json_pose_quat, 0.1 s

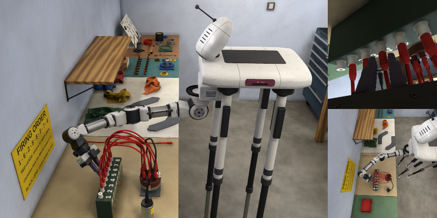R 702 388 157, -60 21 -77, -34 -94 1, 20. Base. Camera 344 1630 1202, 4 -87 -49, -100 -5 0
{"arm": {"position": [0.702, 0.388, 0.157], "rotation": [0.053, -0.927, 0.163, 0.334], "gripper": 0.020}, "base": [0.000, 0.000, 0.000]}

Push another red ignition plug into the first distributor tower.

{"arm": {"position": [0.736, 0.364, 0.174], "rotation": [0.064, -0.925, 0.227, 0.296], "gripper": 0.033}}
